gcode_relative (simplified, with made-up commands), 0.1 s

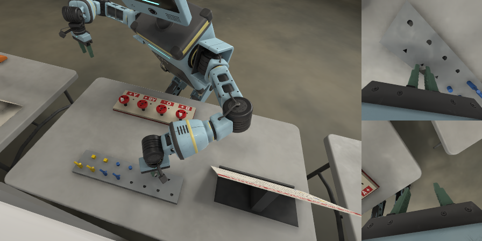R 401 -390 184, 0 -1 -100, 16 -99 1, 59. L 542 400 50, 1 1 -100, 87 -49 0, 14. Base. Camera 696 654 788, -46 -41 -79, -72 70 6

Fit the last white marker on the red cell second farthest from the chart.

T2 G91 G1 X-6.2 Y-13.5 Z10.3 A0.0 B0.0 C0.0 S0.2
